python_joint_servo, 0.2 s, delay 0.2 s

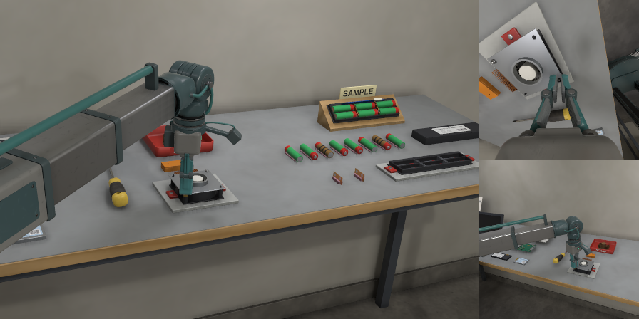R joints -38 94 151 151 0 -94 -118, 645 472 849, 0 0 -100, -39 -92 0, 6. Torso joints 527. Camera 193 -714 1501, 39 82 -42, 91 -40 7
arm.servo_j([-0.670, 1.648, 0.151, 0.151, 0.001, -1.648, -2.068])
arm.gripper.move(0.006)
torso.move(0.527)

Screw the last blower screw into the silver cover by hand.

arm.servo_j([-0.670, 1.648, 0.151, 0.151, 0.001, -1.646, -0.880])
arm.gripper.move(0.000)
